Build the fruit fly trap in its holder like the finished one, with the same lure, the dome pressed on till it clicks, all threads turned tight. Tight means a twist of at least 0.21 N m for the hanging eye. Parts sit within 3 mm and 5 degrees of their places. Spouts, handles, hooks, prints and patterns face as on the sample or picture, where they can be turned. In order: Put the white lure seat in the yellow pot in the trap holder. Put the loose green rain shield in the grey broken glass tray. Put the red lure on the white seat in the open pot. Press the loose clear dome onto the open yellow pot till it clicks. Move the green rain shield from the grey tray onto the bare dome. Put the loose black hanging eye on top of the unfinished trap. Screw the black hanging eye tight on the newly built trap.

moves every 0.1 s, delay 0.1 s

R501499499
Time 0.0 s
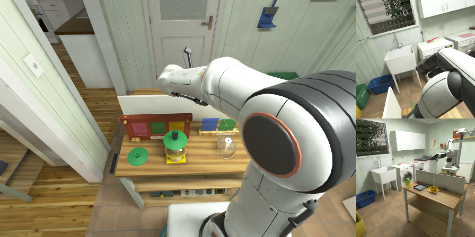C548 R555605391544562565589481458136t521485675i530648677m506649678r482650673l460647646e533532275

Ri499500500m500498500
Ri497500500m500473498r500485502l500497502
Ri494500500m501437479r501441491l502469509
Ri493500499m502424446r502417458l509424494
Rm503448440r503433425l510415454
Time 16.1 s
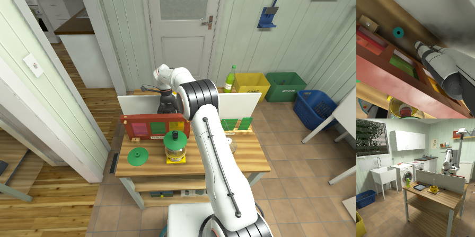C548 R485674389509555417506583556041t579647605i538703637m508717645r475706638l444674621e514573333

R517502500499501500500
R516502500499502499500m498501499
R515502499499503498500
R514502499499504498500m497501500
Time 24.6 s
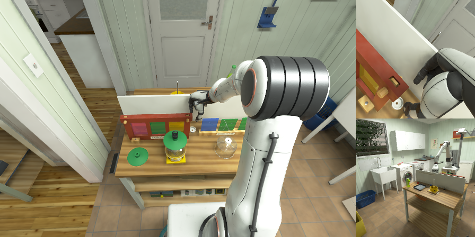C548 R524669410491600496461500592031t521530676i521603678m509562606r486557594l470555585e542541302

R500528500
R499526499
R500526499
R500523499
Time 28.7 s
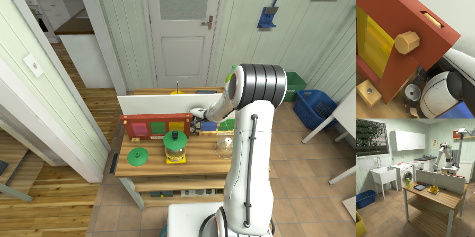C548 R523700411488599496462499593021t521537676i522598678m509562599r486557588l470556579e544555323

Rm500500496r500501496l500501497
R501492499t501505499m500501496
R501483499
R500474499i500496500r499502498l500501498
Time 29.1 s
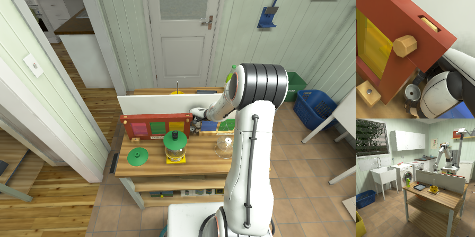C548 R524698411488599496462499593022t521537676i522597677m509562594r486557585l470557576e544555322

R500469499
R500466500
R500466500
R500466499
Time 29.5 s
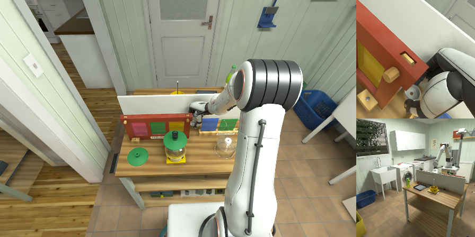C548 R524684411488599497462499593021t521537676i522598678m509563593r486559583l469558575e543548314

R500466499
R500463499
R501458500
R501451500
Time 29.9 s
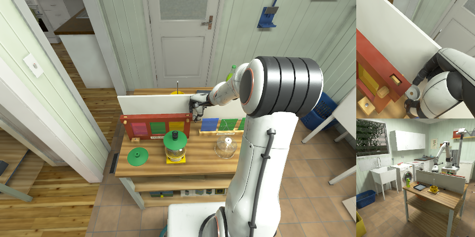C548 R523668410488599497462499593021t521537676i522598678m509563593r486559583l469558575e543542305

R500448500
R499445502
R498449506499501500500
R495457517499503500500
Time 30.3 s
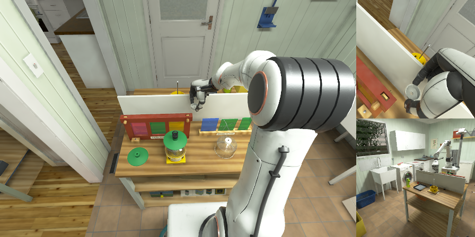C548 R523643412488599497463499593021t521537676i522598678m509563593r486559583l469558575e541536293

R492468530500505500500
R488483542500506500500
R486495548500508501500
R485503551500509501500
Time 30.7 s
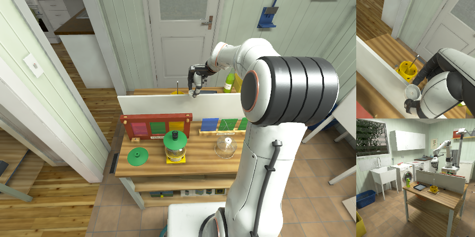C548 R519634426487599497470500595021t521537676i522598678m509563593r486559583l469558575e540538298

R485503550501509500500
R485503550502509500500
R485503550502508500500
R485504550502508500500i500495499
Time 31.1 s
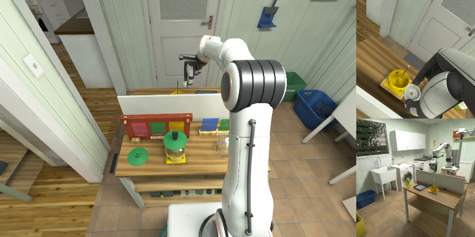C548 R512636451487599497484501599021t521537676i522598678m509563593r486559583l469558575e536552320

R485505549502509500500
R488510539502507500500
R492516527503505500500
R497518513
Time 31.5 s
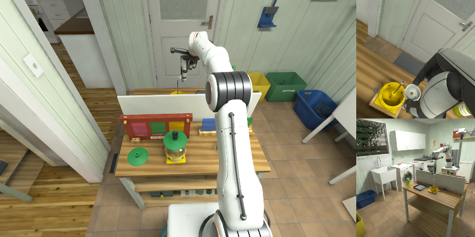C548 R507639467487599498494501600021t521537676i521597678m509563593r486559583l469558575e533565331

R499516504
R500509500
R500503499
hold
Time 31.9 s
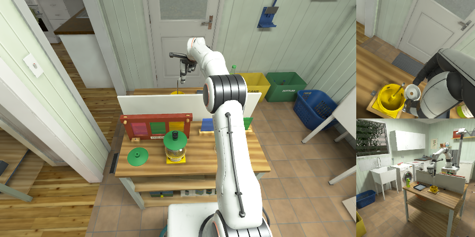C548 R506645469486599500495499600021t521537676i521597678m509563593r486559583l469558575e532569334

hold
R496500503
R492500507
R487502512
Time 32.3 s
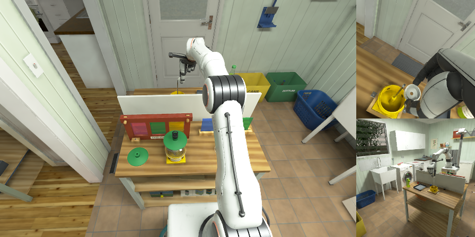C548 R504645471486599501495499600021t521537676i521597678m509563593r486559583l469558575e532570335

R486502514
R489504510
R495505505
R498505502
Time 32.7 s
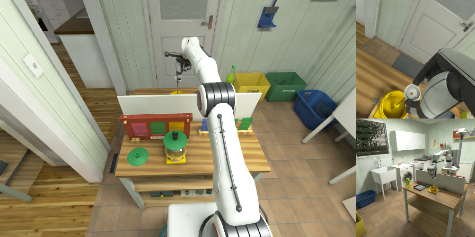C548 R499647475487599500495499600021t521537676i521597678m509563593r486559583l469558575e529579340

R500507500
R500507499
R501510498
R501512498
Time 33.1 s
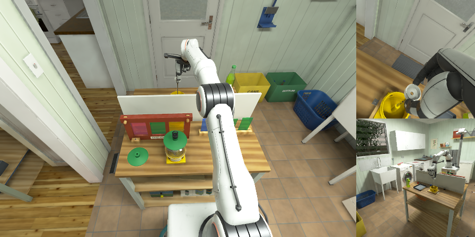C548 R499649476486599501495498600021t522537676i521597678m509563593r486559583l469558575e529581341

R500512498
hold
hold
R500505499
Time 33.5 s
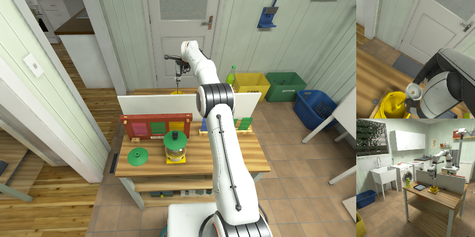C548 R499651477486599501495498600020t522538676i521596678m509563593r486559583l469558575e529581341

R500502499
R500500498
R500498498
R500498497
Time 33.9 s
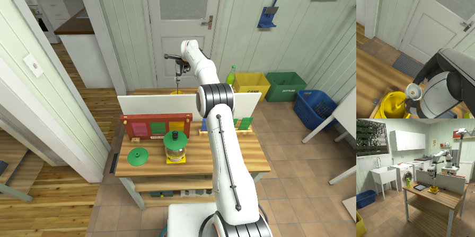C548 R499650476486599501495499600020t522538676i521597678m509563593r486559583l469558575e529581341

R500499496
R500499497
R500500498
R501503498
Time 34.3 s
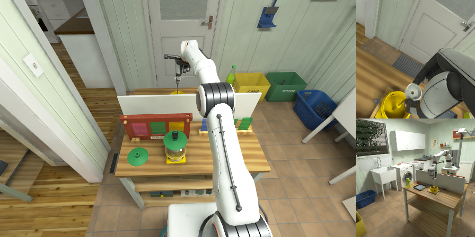C548 R498650475486599501495499600021t522537676i521597678m509563593r486559583l469558575e529580340

R501503498
R501501499
hold
hold
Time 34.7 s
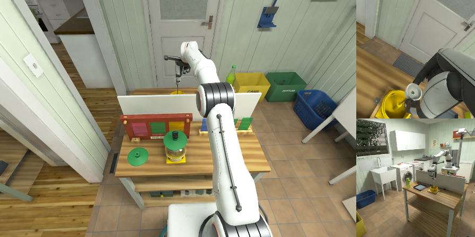C548 R499651475486599501495499600021t522537676i521597678m509563593r486559583l469558575e529580340

hold
hold
hold
R501498498
hold
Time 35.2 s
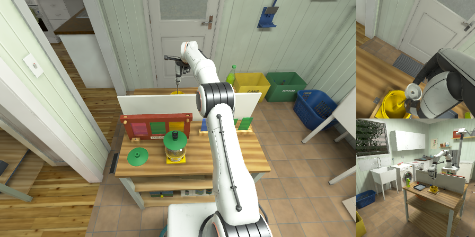C548 R499651475486599501495499600021t522538676i521597678m509563593r486559583l469558575e529580340

hold
hold
R501503499
R501505499
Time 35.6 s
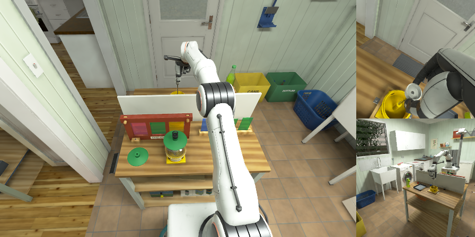C548 R499652475486599501495499600020t522538676i521597678m509563593r486559583l469558575e529580340

R501506498t499504500i501495499
R500505498
hold
hold
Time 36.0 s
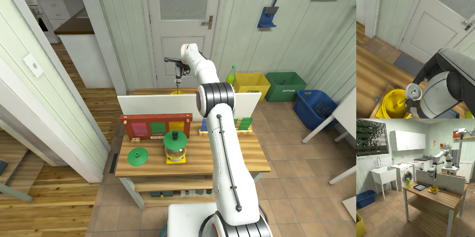C548 R499654475486599501495499600020t520538676i522597678m509563593r486559583l469558575e529580340

R501499499
hold
R501500499
R501505499
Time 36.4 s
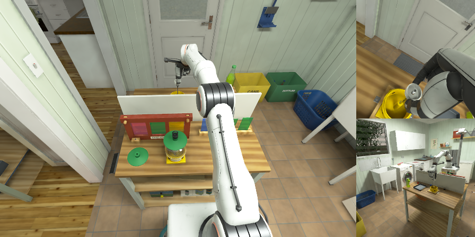C548 R499654475486599501495499600020t520537677i522596678m509563593r486559583l469558575e529580340

R501512498
R500517498
R500520499
R501522499t502504499
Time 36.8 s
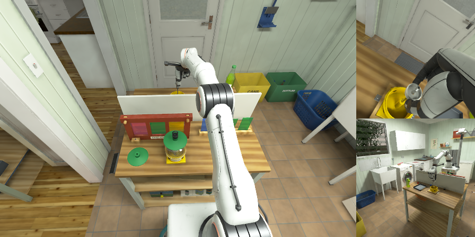C548 R499660475486599501495499600020t520537677i522597678m509563593r486559583l469558575e529581341

R501522498
R501521499
R500520499
R501521499
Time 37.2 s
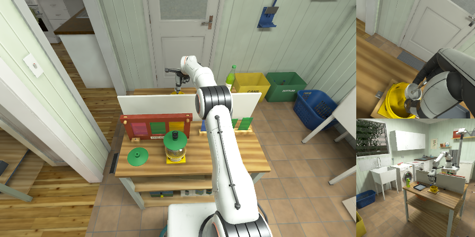C548 R499672475486599500495499600020t522537676i522597678m509563593r486559583l469558575e528585342

R501520499500500500500
R501514499
R500508499
R500505498
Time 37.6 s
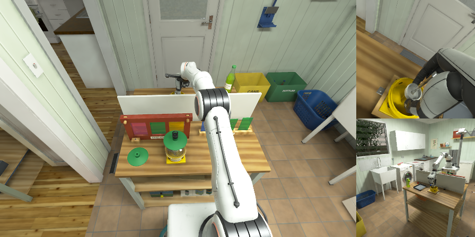C548 R499678475486599500495499600021t522537676i522596678m509563593r486559583l469558575e528588343

R501505498
hold
hold
hold
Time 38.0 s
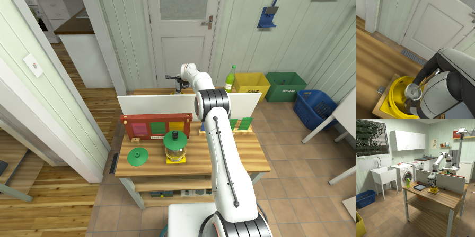C548 R499680475486599500495499600020t522538676i522597678m509563593r486559583l469558575e528589344

Rt500503499i500496499
Rt500501500i500499500
Rt500499500i500501500
Rt500499500i500501500
Rt500498500i500502500
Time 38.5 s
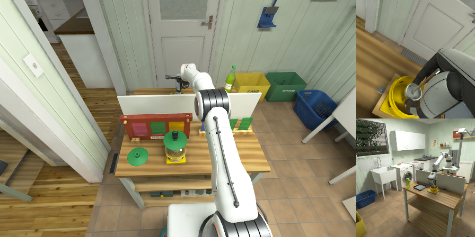C548 R499680475486599500495499600023t522536676i522598678m509563593r486559583l469558575e528589344

Rt500497500i500502500
Rt500496500i500504500
Rt500496500i500503500m500499505r500499503l500499502
Rt500497500m500499508
Rt500498500m500500509l501496505
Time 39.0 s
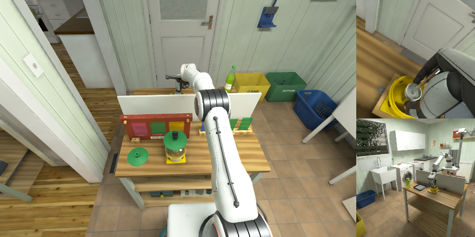C548 R499680475486599500495499600028t521532676i522602678m509562594r486559584l469558575e528589344

Rm500500506r500500503l501497505
R500498499l501498504
R500497499m500500502r500500503l501500503
R500491499r500500503l501500502
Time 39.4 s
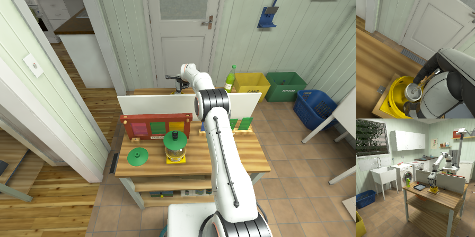C548 R499680475486599500496499600030t521531676i522602678m509561603r486558588l470554581e528589344

R501483499m500500502r500500503l501501502
R501471499r500500503l500501502
R501461499
R501453499r500499502
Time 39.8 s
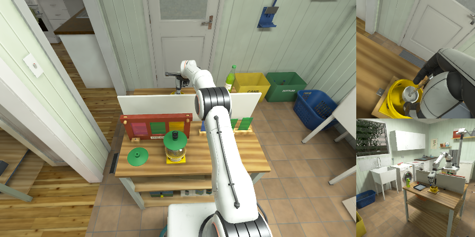C548 R499673475486599501496499600030t521531676i522602678m509561605r486558592l470555584e528585342

R501449499
R500447499
R499448497499501500500t500502500i500498500
R496452490497502501500t500504500i500496500
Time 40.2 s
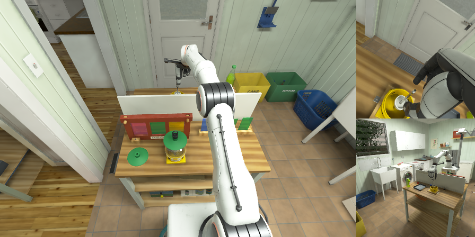C548 R499652475486599501496499600030t521531676i522602678m509561606r486557594l470555584e529579340

R492459481495504501500
R487473469493508502500t500501500i500499500
R483486459491510502500t500504499i500496499m500501498r500500498l500500499
R480495454490511502500t500499500i499500500m500501500r500500501l501500500
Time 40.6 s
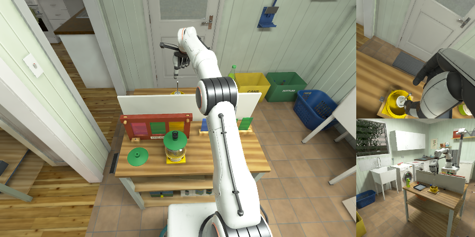C548 R495635467484599496503505600024t521534676i522599678m509561606r486557594l470555584e527570334

R479499452490512502500t500502500i500497500m500500499r500500499l501500499
R479501452491512501500t500505499i500494499m500500496r500501496l501501497
R480500452491512500500t500500501i500499500m500500501r500500501l500500501
R480500451492513499500t500500501i500499500r500500502l500500502
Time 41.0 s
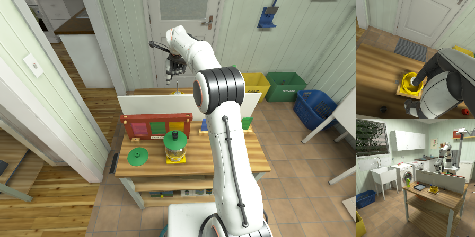C548 R486634447479597487520518596020t522537676i522596677m509562603r486557592l470556583e524557322

R479500451494513498500t500503500i500497500m499500500r500500499l500500499
R478500450495513497500t500499500i499501500m499500501r500500501l500500501
R479500451496513497500m500500501r500500501l500500501
R479500451498513497500
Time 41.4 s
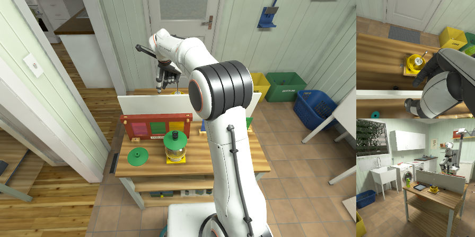C548 R475634423477596484542525587019t521538676i522595678m509561604r486557593l470555584e520546307

R478500450500513496500
R478500450501513496500
R478501449502513497500
R479500449504512497500
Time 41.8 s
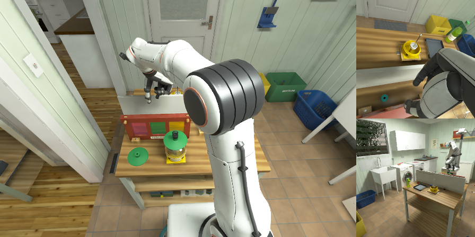C548 R467634405478597489558522579022t521536677i521597678m509562605r486557594l470556585e518541297

R479500449505512497500
R478500448506512497500
R478501448507511498500
R479501449509510499500
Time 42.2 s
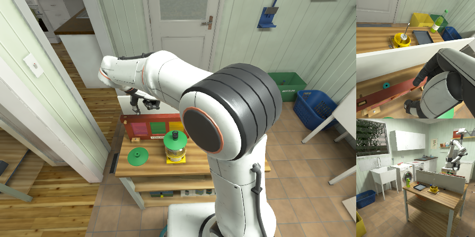C548 R456634381481598504574512566022t521536677i521597678m509562605r486557594l470556585e517536283

R479504449510510499500
R481514453509509500500
R484525463507507500500
R490539476504505500500
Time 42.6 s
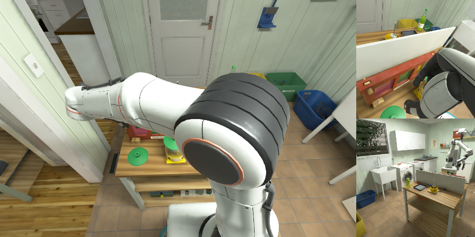C548 R448638362483596522583502555022t521536677i521597678m509562605r486557594l470556585e513536277

R496547489502502500500
R500551496
R501552498
R502553499
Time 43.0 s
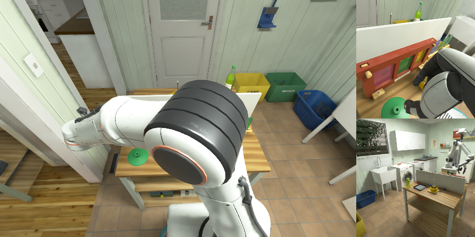C548 R446656358484595526585500552022t521536677i521597678m509562605r486557594l470556585e506539280

R501552500
R500546501
R500539503
R499527504
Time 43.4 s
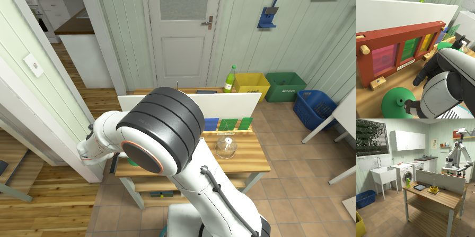C548 R445678358485595526585500552022t521536677i521597678m509562605r486557594l470556585e495547286

R499517503
R500507501
hold
hold
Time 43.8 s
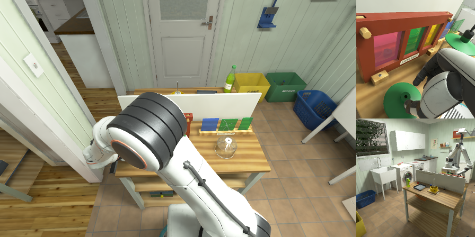C548 R445687360484595525585500553022t521536677i521597678m509562605r486557594l470556585e490551289

hold
R499506501
R498513503
R498516504
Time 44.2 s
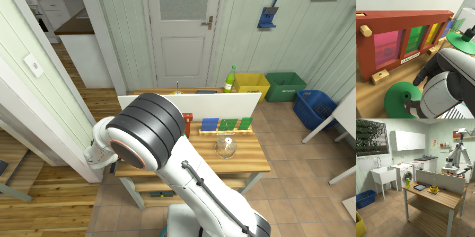C548 R444689360484595525585500553022t521536677i521597678m509562605r486557594l470556585e489552289

R498516503
R498513503
R499510502
R500505501
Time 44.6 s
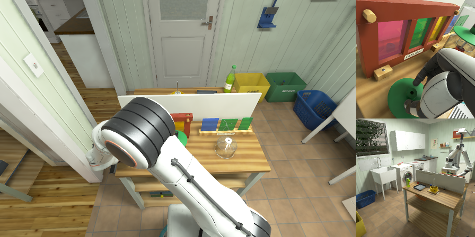C548 R443696362484595525585500553022t521536677i521597678m509562605r486557594l470556585e485556292

hold
hold
Rt500503500i500499500
Rt500505500i500496500
Rt500505500
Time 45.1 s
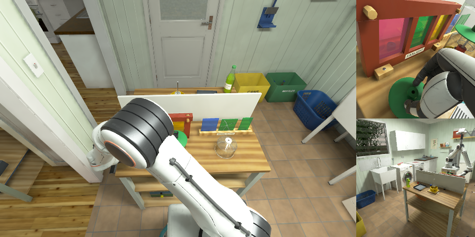C548 R443697362484595525585500553022t521536677i521597678m509562605r486557594l470556585e484557293

Rt500504500i500496500
Rt500504500i500496500
Rt500504500i500496500
Rt500504500i500496500
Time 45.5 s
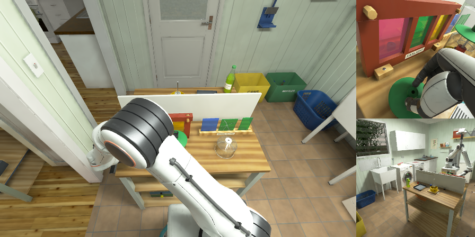C548 R443697362484595525585500553013t522542677i522592678m509562605r486557594l470556585e484557293

Rt500504500i500496500
Rt500501500i500499500
Rt500504499i500496499m500500498r500500498l501500498
Rt500505498i500495498m500499495r500500496l501501496
Rt500506498i501493498r500500496
Ri501494499m500500495r500500496l501501496
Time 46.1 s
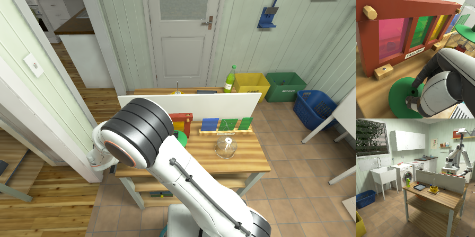C548 R443697362484595525585500553009t521545677i522589678m509562603r486557592l470556583e484557293

Rm500500495r500500496l500501497
Rt501506499r500500496l500501497
R501498500m500500496r500501496l500501497
R501492500
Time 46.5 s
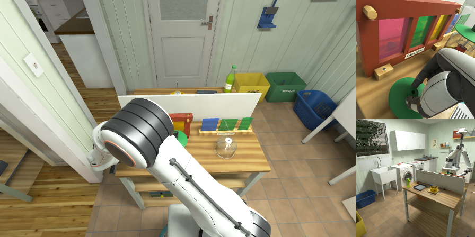C548 R443697362484595525585500553008t521545676i522589678m509561597r486557586l470557578e484557293

R501484499m500501497r499502498l500500498
R501473499
R501463499
R503456498
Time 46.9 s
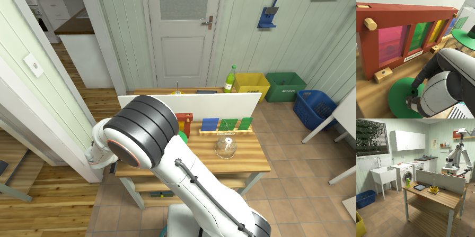C548 R443690362484595525585500553009t521545677i522589678m510562593r486559583l469558575e488553291

R505452496
R505449495
R506447495
R507448495
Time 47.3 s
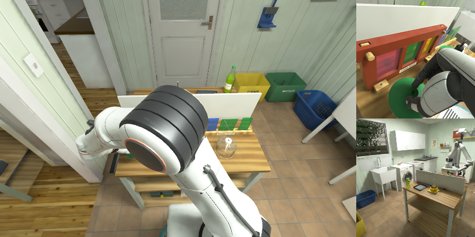C548 R445667360484595525585501553009t521545677i522589678m510562593r486559583l469558575e502542282

R509450496500501500500
R515451497500503500500
R522453498500505500500
R529459500500506500500
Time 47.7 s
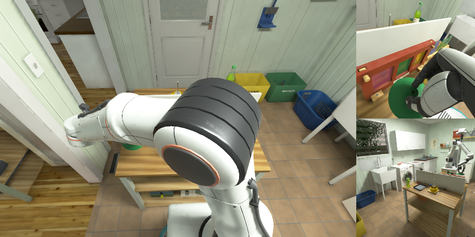C548 R449647358484595525586501552009t521545677i522589678m510562593r486559583l469558575e512536277

R536463502500508499500
R542471504500510499500
R545478506500512499500
R549482507500513499500
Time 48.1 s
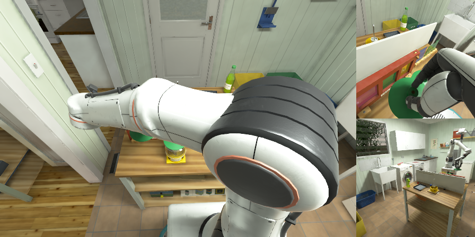C548 R466630360487595527592502540009t521545677i522589678m510562593r486559583l469558575e527532271

R550485507500513499500
R551487508500513499500
R550487508500513499500
R551487508500513499500
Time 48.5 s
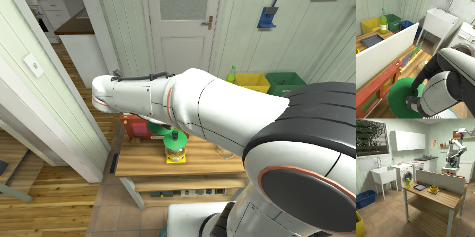C548 R485625362491596528597502524009t521545677i522589678m510562593r486559583l469558575e533531267

R551487507501513498500
R546488507501512498500
R540490506500511499500
R530493505500508499500
